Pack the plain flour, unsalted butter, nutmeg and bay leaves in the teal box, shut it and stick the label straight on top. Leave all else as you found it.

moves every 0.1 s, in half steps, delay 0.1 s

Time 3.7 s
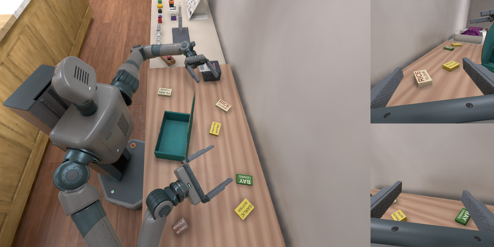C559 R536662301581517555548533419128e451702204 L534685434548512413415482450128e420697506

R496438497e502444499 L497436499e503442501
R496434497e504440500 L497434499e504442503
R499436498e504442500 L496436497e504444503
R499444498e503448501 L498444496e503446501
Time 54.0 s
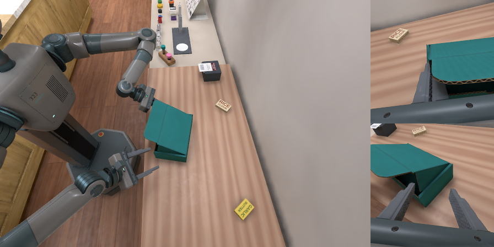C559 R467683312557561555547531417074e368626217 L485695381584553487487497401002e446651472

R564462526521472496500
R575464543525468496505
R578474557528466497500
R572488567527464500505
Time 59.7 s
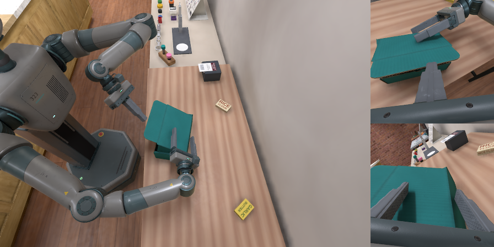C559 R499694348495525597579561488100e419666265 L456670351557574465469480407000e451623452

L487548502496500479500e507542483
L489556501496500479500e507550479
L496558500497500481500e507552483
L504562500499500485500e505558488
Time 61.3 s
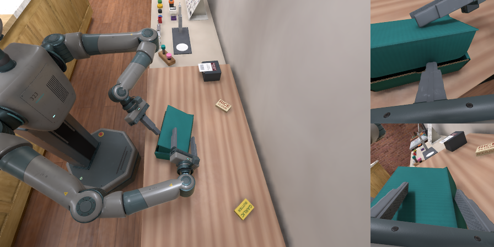C559 R499694348497525597579560488101e418666265 L467698350559573465468480407000e452640454

hold
R491502504496498493500 L503498501502500508500
R487506504495496485500 L505498502504500516500
R485510505491494478500 L506496499502498517500
R482514504488494472500 L502494499
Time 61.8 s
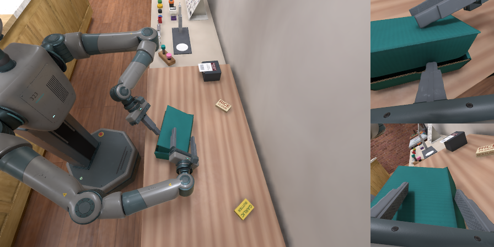C559 R498694348497527596583554487100e418666263 L467698350553578466470480407000e452638455

R482516504487494469500 L492496502
R482516504487496469500 L484496504
R485518505488496468500 L478496504
R485518505490496467500 L478498504
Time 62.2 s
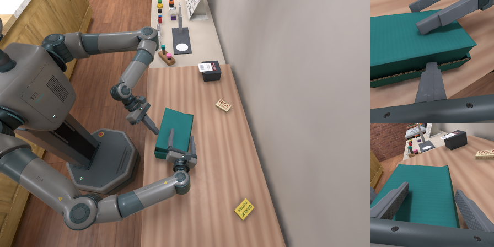C559 R497696349501533594591538485100e415665259 L465699350552579466471479407000e452639455

R487518504492496466500 L483498502
R490514503492498466500
R490514503493500468500
R492514502494500470500
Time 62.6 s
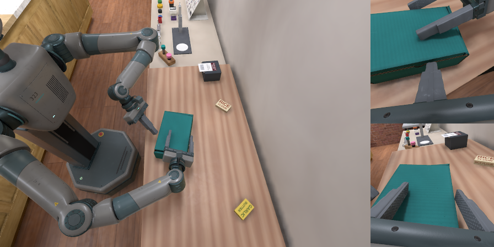C559 R495698349506536593597521485100e412667256 L463699350552578466471479407000e452639454

R492512502496500473500
R494510501496498479500
hold
R496510502496498493500
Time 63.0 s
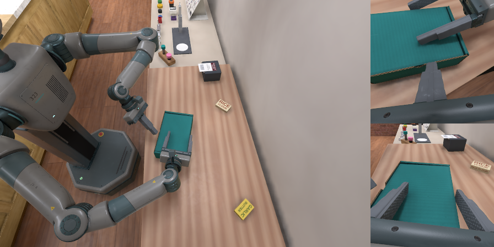C559 R495699349512536592599507485100e409669252 L463699350552578466471479407000e452639454

R496510502
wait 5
L500498500
hold
hold
hold
R498492501497500499500e502502504 L505490524508506498500e496478520
R499472498495500503484e511472499 L513480552514512497510e490460543
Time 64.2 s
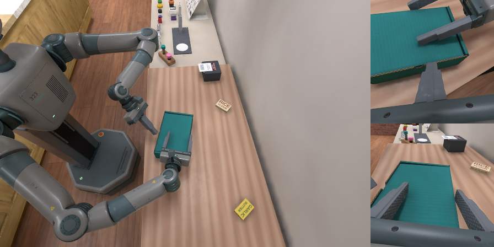C559 R495699349512536592599506485100e409669252 L463699350552578466471479407000e452639454

R500456491488500504500e514444493 L523466587524518495509e480440572
R498446483479498502478e518422491 L529460611530522494504e471436590
R494462474467498501500 L534458626534526492500e463436599
R493476468462498499478 L537462631536526491504e456442600
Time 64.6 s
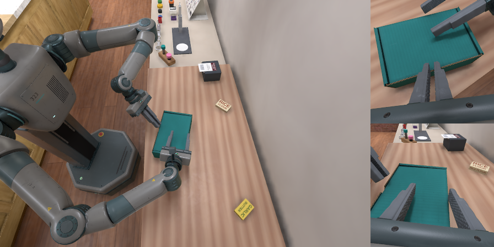C559 R495692347511544589599507485062e411658250 L468693365551581472460494409012e447627469

R495488462457500499500 L542468633538526490500e453450598
R494492461456500497478 L545474634539526489504e450462592
R495492458456500497500 L548480632538526487500e449472586
R493492459456498497483 L550488631538524487504e449482581
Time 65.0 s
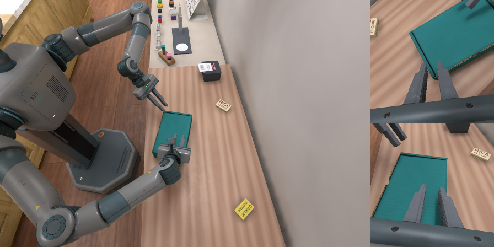C559 R494690342511562577599503484017e412647249 L475688386553583481447514416020e441621483

R494490461461498497500 L553496632538524486500e448496580
R494492465465498497500 L556504631537524484504e448504575
R495494476477500498500 L558510630536524482500e448512571
L559512627537522479504e450516565
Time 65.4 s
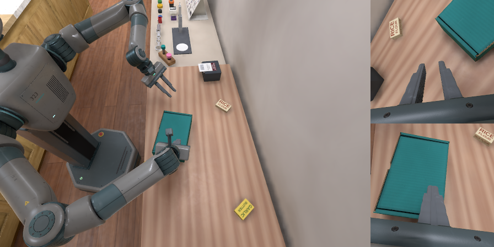C559 R493689335511579560599498485000e412635249 L485687409557581491438536431028e431619498

L559516627537520479500e449522564
L561518626537520479503e452528555
L560522624537520479500e451526554
L558524625536520478504e448526553
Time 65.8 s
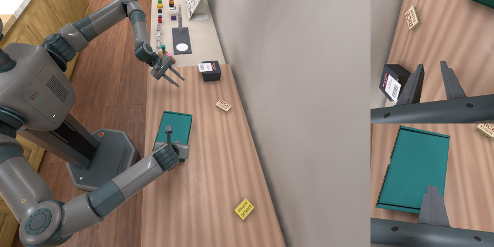C559 R493689333512582556599496485000e413632250 L497691434567574501435560453035e419623512

L557524623534520479500
L559524622534518479503
L558524621534518479500
L556524617534518479500
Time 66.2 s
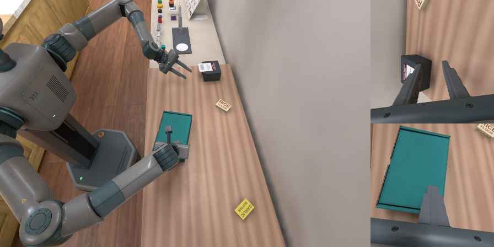C559 R493689333512582556599496485000e413632250 L507695454576565506439574472042e412627519

L547520597529514481500
L534514572521510485500
L518506540513506489500
L506500517506504495503
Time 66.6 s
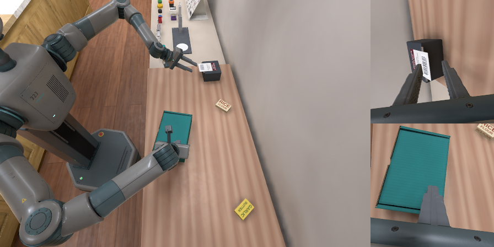C559 R493689333512582556599496485000e413632250 L516700473584554509447584493042e404634525

hold
L499496498500500500500
hold
hold
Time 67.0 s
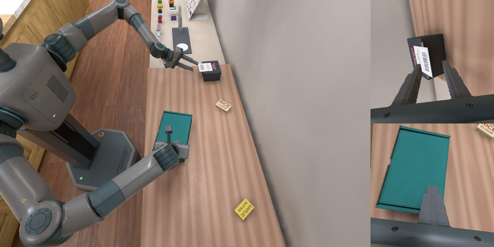C559 R493689333512582556599496485000e413632250 L517700474584553509448585495045e404634525

hold
hold
L496496497
L506498499500500500493
L526500503
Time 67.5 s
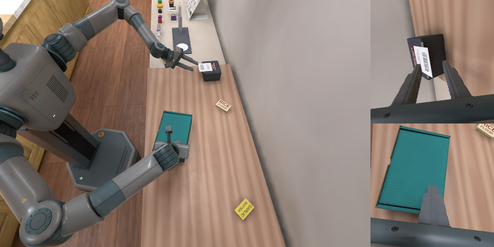C559 R493689333512582556599496485000e413632250 L517700474584553509447585494042e404634525

L543502505500498500495
L549502504
L542498504500500500489
L530490503
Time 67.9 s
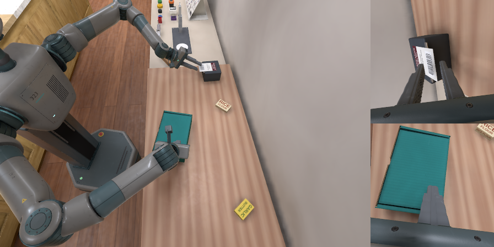C559 R493689333512582556599496485000e413632250 L524701475584553510447585494022e408634522

L517486503
hold
hold
hold
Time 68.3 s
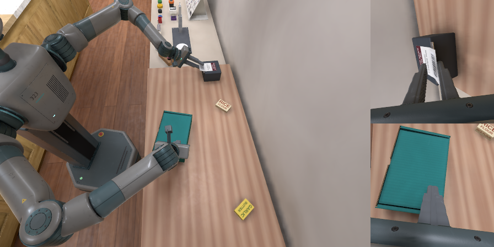C559 R493689333512582556599496485000e413632250 L528699476584553509447585494022e410633521

L497496499500500500478
hold
hold
hold
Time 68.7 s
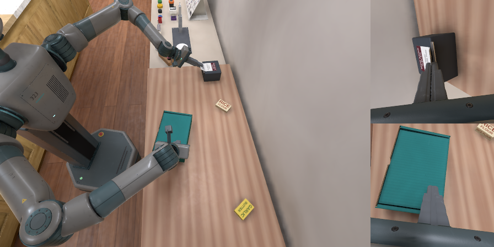C559 R493689333512582556599496485000e413632250 L528699476584553509447585494000e410633521

hold
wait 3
L496496496
hold
hold
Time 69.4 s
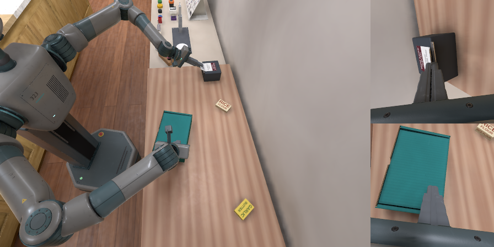C559 R493689333512582556599496485000e413632250 L528699476584553509447585494000e410633521

L499478498e504484496
L502458499
L499432498
L491420496
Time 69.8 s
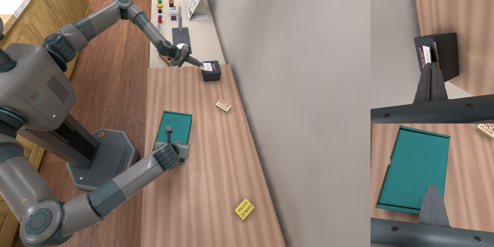C559 R493689333512582556599496485000e413632250 L528696476584553509447585494000e410631521

L480416487
L471420474
L462440443500502500500e505472493
L459464413500506500500
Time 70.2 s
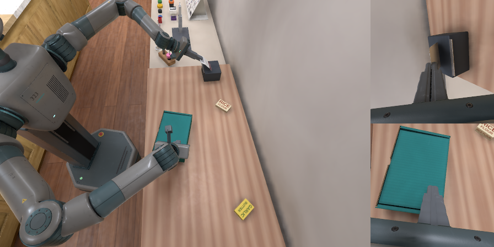C559 R493689333512582556599496485000e413632250 L525683474584553509447585494000e407627523

L457484387500508500500
L455492375500508500500
L452496369500508500500e558482451
L452494368500510500500e563478442
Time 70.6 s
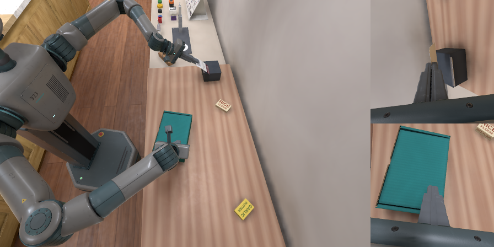C559 R493689333512582556599496485000e413632250 L518678457584553506447585496000e411624519

L452496368502510499500e565480438
L452496369500510500500e569488427
L452498369500508500500e571486422
L452498369500508500500e571488415
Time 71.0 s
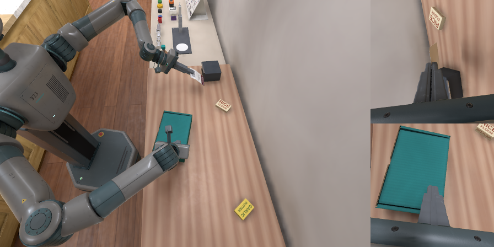C559 R493689333512582556599496485000e413632250 L509678431585553501447585500000e425619505

L452496368500510500500e570486407
L452496368500510500500e567486402
L452496369500510500500e564488392
L452496369500510500500e561492389
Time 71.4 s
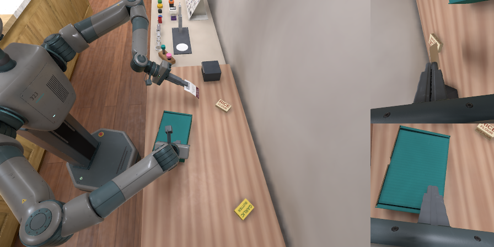C559 R493689333512582556599496485000e413632250 L502678410585553497447585502000e434617493

L452496369500510500500e556496385
L452496369500510500500e550492377
L452496369500508500500e546496377
L452496369498508501500e537496374
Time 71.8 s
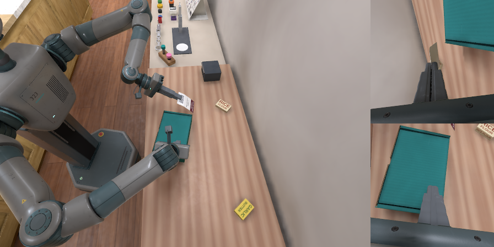C559 R493689333512582556599496485000e413632250 L493677384584553492447585506000e446615467

L453498371498510501500e530502377
L453498376499510498500e523502377
L460498397499508498500
L470496421
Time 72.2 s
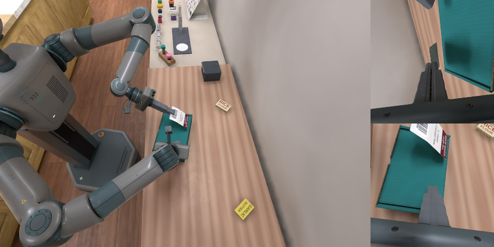C559 R493689333512582556599496485000e413632250 L485677362584553487448585508000e451615445

L483496457500504500500
hold
hold
hold
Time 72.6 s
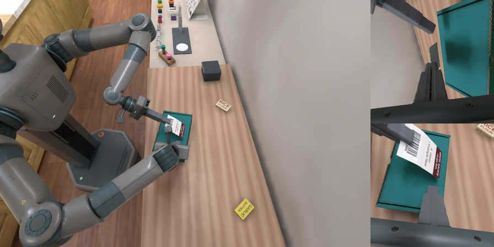C559 R493689333512582556599496485000e413632250 L482677354584553486448585509000e451615440

hold
hold
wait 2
L498500505
hold
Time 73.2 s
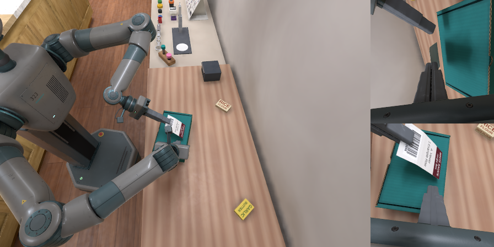C559 R493689333512582556599496485000e413632250 L482677354584553485448585510000e451615440

hold
L498498501
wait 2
L498514501
R498498505 L497532504500498500500
